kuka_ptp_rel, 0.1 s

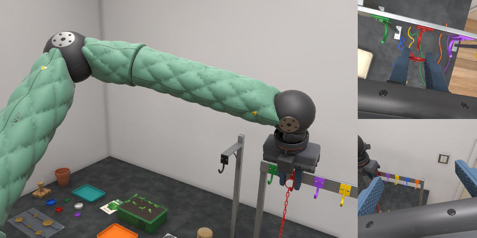R joints 71 18 -24 112 -121 70 -2, 774 9 1469, 60 79 -7, 78 -56 29, 110. L joints -31 136 36 104 -76 73 80, 794 392 1234, 30 23 -93, 62 -78 0, 24. Torso joints 636. Camera 344 -150 1598, 28 91 -31, 96 -29 2

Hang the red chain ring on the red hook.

L: PTP_REL {A1 -0.36, A2 -0.03, A3 -0.24, A4 -0.13, A5 -0.28, A6 -0.45, A7 -0.04}
L: GRIP(0.1)
